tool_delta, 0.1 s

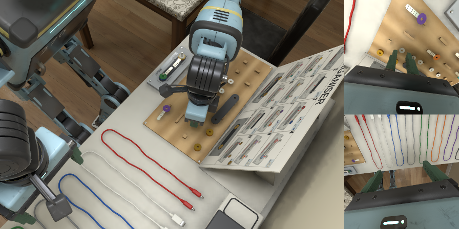R -189 541 141, 1 100 1, -53 1 -85, 110. L 81 766 389, -1 100 0, 26 0 97, 24. Base. Camera 813, 2 89 46, 100 -2 0

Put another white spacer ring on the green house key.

R500500500 L501500508500499500500 B500500500
